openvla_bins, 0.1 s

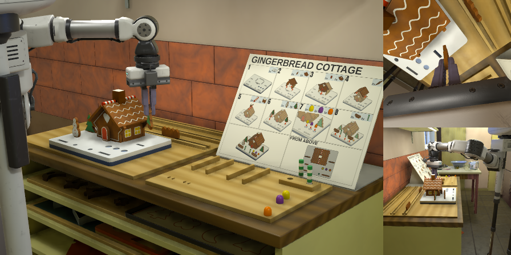R -116 -47 1676, 3 97 26, 96 -10 28, 7. Base. Camera 1360, -2 -97 -26

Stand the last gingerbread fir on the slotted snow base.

123 133 125 129 104 122 0 128 128 128
